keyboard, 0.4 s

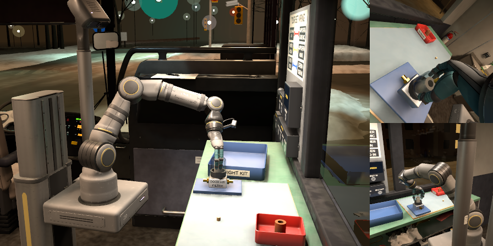R 118 457 1343, 0 100 0, -3 0 -100, 48, tips 13 8 105, 18 69 105, 4 68 106. Base. Camera 1424, 0 22 97, 100 0 0

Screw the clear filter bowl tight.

> q10 z6 thumb 0 -11 0 index 0 7 0 middle 0 5 0
